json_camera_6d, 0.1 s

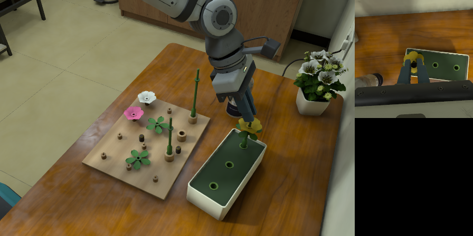R 152 -11 671, 41 76 51, -41 65 -64, 12. Camera 631, 4 -69 -72
{"arm": {"position": [0.152, -0.011, 0.671], "rotation": [0.818, -0.057, -0.573, -0.406, 0.648, -0.644], "gripper": 0.012}}

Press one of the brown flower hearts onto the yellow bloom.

{"arm": {"position": [0.158, -0.006, 0.673], "rotation": [0.818, -0.057, -0.572, -0.406, 0.648, -0.644], "gripper": 0.000}}
